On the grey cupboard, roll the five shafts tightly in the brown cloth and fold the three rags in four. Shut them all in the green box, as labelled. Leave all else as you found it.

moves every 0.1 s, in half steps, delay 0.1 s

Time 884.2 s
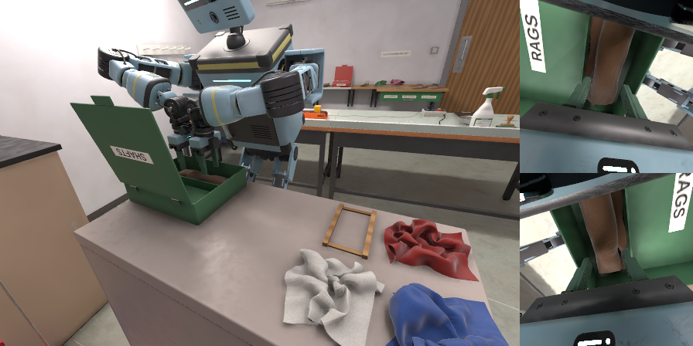C526 R427586455500600500453500412055e366494484 L450586442500600500546500589055e512518400

R500498500
hold
hold
R498502496500500500510 L498504496502500501510
R494504494500500500521 L494506494502502501521
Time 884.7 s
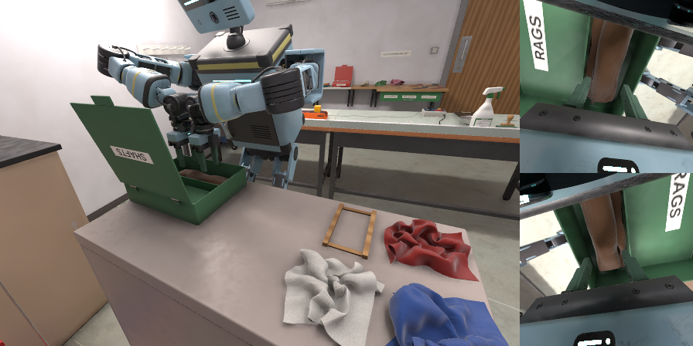C526 R427585455500600501453500412055e366494484 L450585442500600500547500588055e513517400

R494506491 L494506491
R494508491498498499514 L495506492500500500511
R495508492 L495506492
R494506494500500500510 L494506494500500500511
R493506493 L494506494
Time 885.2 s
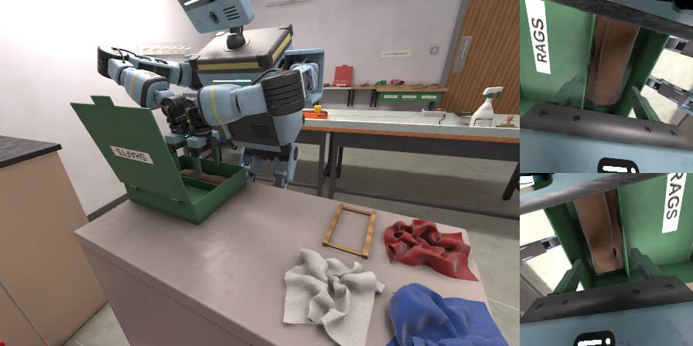C526 R426586452500600500453500412092e365496484 L448587440500600501547499588092e513518400

R494506491 L494506494500502500500
L496504495
hold
hold
hold
R500502500 L500502500
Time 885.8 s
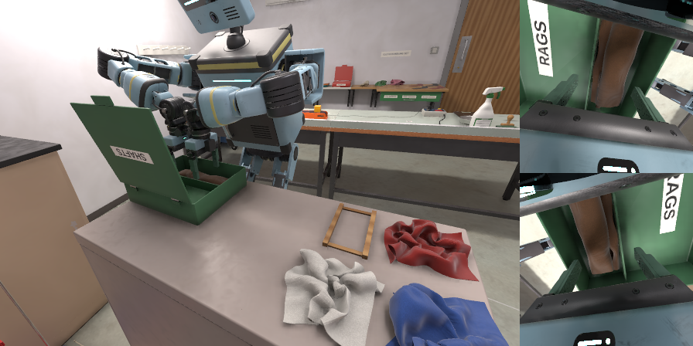C526 R425587451500600500453500412095e365497484 L447588439500600501548499588097e512519400

R500508500 L500506500
R500512500 L500510500
R500512500 L500512500
R500510500 L500512500497500501500
R500510500 L500510500
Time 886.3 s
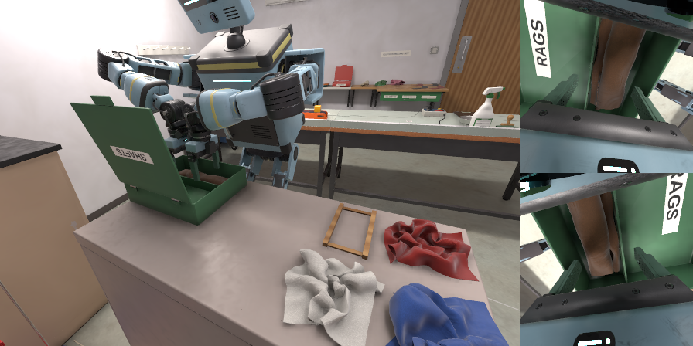C526 R425590451500600500453500412095e365498484 L447591438500600500548500588097e512520400

R500510500 L500510500500500500500
R500512500 L500510500
R500512500 L500512500
R500512500 L500512500
R500510500 L500512500
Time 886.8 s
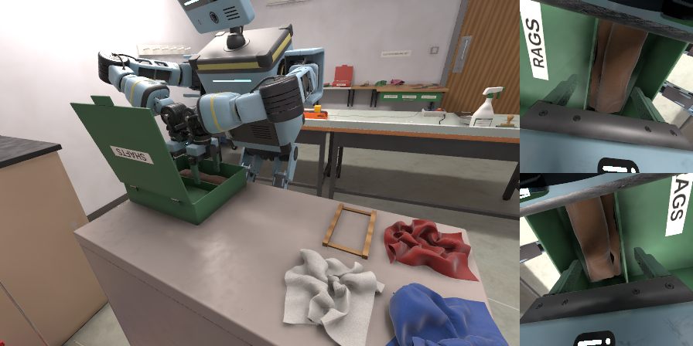C526 R425593451500600500453500412095e366500483 L447594439500600500548500588097e512522400

R499510502 L500510500
R499512502 L500510500
R500512500e502502497 L500510500
R501510498e502500497 L500512500
R500510500e502504497 L500512500
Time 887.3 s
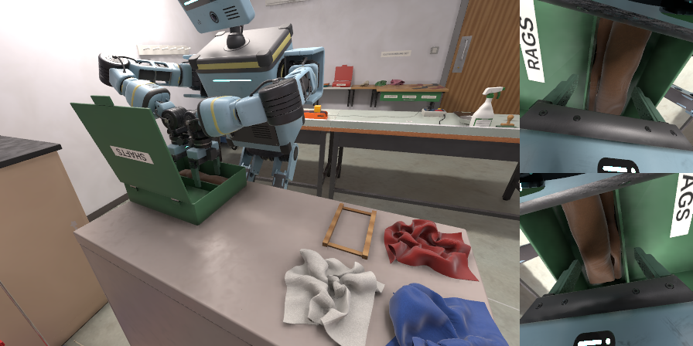C526 R425596451500600500453500412095e366502482 L447597439500600500548500588097e512524401

R499512502500502500500 L500512500
R500510500 L500510500
R500508500 L500506500
hold
L500502500
